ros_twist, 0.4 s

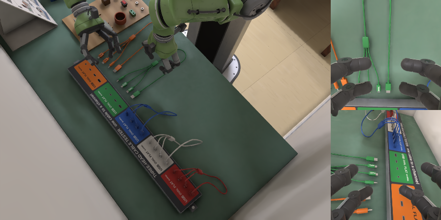R 529 -131 105, 32 83 -45, 94 -22 26, 87, tips 18 -46 147, 18 57 147, -18 28 146, -18 -28 146. L 426 26 107, 0 0 -100, 23 97 0, 36, tips 18 26 131, 18 -26 131, -18 -26 130, -18 26 131. Base. Camera 856 308 980, -32 -17 -93, -61 79 6

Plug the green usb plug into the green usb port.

right_twist: {linear: {x: 0.000, y: 0.001, z: 0.000}, angular: {x: 0.00, y: 0.00, z: 0.00}}
right_gripper: {position: 0.088}
right_thumb: {thumb_x: 0.000, thumb_y: 0.000, thumb_z: 0.000}
right_index: {index_x: 0.000, index_y: 0.000, index_z: 0.000}
right_middle: {middle_x: 0.000, middle_y: 0.000, middle_z: 0.000}
right_ring: {ring_x: 0.000, ring_y: 0.000, ring_z: 0.000}
left_twist: {linear: {x: 0.003, y: 0.003, z: -0.024}, angular: {x: 0.00, y: 0.00, z: 0.00}}
left_gripper: {position: 0.034}
left_thumb: {thumb_x: 0.000, thumb_y: -0.007, thumb_z: -0.001}
left_index: {index_x: 0.000, index_y: 0.006, index_z: -0.002}
left_middle: {middle_x: 0.000, middle_y: 0.007, middle_z: 0.001}
left_ring: {ring_x: 0.000, ring_y: -0.007, ring_z: 0.001}
cmd_vel: {linear: {x: 0.000, y: -0.001}, angular: {z: 0.000}}
